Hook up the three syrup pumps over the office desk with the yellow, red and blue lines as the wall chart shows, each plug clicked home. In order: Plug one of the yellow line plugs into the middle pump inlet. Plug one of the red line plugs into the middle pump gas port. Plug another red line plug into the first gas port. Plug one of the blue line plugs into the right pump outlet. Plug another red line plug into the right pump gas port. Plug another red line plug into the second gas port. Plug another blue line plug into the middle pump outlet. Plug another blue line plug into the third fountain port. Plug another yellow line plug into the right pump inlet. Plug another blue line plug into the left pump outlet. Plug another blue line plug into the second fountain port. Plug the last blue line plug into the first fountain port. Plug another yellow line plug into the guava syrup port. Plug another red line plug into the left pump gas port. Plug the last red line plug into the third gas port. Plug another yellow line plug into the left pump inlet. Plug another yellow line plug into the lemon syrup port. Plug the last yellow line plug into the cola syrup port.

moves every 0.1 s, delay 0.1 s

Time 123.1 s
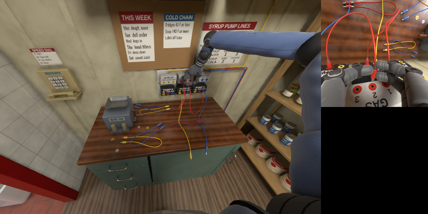C541 R555614453472596511404474487004t500485659i515511659m485513660e635521349

hold
R499498500
R499498502500499500500
R499498503500498500500
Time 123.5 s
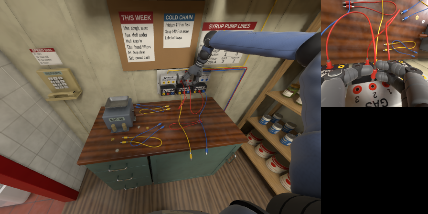C541 R555614453472595511404474487004t500485659i515511659m485513660e635521350

R499498504500498500500
R499498504501498500500
R499498503501498499500
R499498502
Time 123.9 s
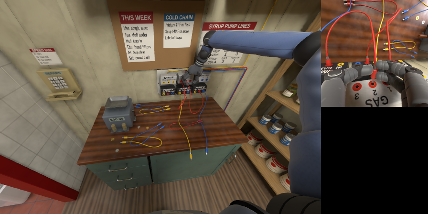C541 R555614455472595510405474483004t500485659i515511659m485513660e633521351

R498498503500499500500
R498498504
R498498504500499500500
R498499503
